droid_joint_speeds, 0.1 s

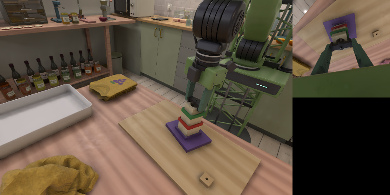R joints -3 32 119 0 30 -157, 730 30 153, 0 0 -100, 35 94 0, 54. Torso joints 571. Base. Camera 1131 191 437, -61 -57 -56, -71 71 5

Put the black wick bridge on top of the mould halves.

[0.00, 0.03, 0.02, 0.00, -0.05, 0.00, 0.57, 0.000, 0.000, 0.000, 0.00]
